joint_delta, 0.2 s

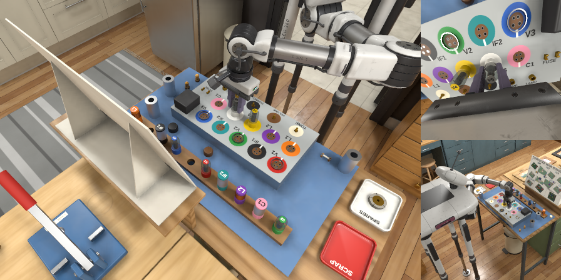R joints -59 101 82 123 77 91 117, 634 -29 959, 1 0 -100, -4 -100 0, 25. Torso joints 614. Base. Camera 1123 299 1572, -45 -39 -80, -66 75 0

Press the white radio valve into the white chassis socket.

R501494511501508495504476 T499 B500500500
